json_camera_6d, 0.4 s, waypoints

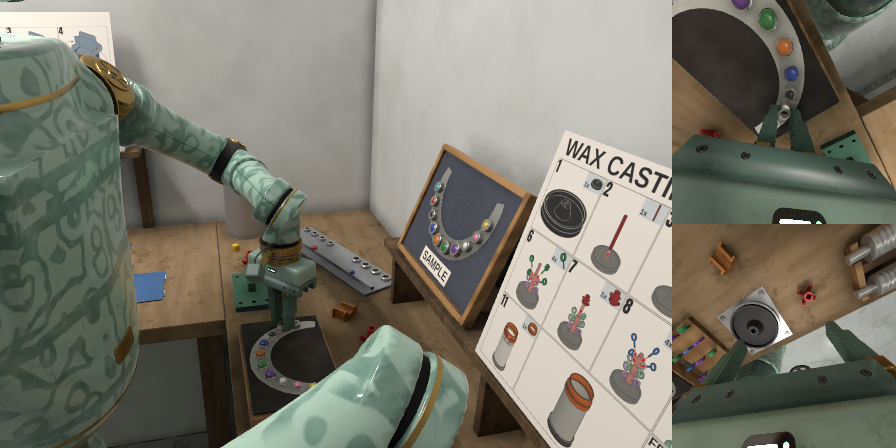R 32 299 402, -1 92 39, -6 39 -92, 110. L -92 166 929, -2 92 39, -81 -24 53, 17. Base. Camera 1394, 1 -92 -39
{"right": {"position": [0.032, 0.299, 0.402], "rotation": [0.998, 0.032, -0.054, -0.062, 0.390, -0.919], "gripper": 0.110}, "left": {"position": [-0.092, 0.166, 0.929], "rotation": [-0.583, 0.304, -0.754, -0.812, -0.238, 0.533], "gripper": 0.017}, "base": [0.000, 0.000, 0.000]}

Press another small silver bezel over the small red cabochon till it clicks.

{"right": {"position": [0.032, 0.299, 0.402], "rotation": [0.998, 0.031, -0.054, -0.062, 0.390, -0.919], "gripper": 0.110}, "left": {"position": [-0.092, 0.168, 0.932], "rotation": [-0.582, 0.303, -0.755, -0.813, -0.237, 0.532], "gripper": 0.000}, "base": [0.000, 0.000, 0.000]}
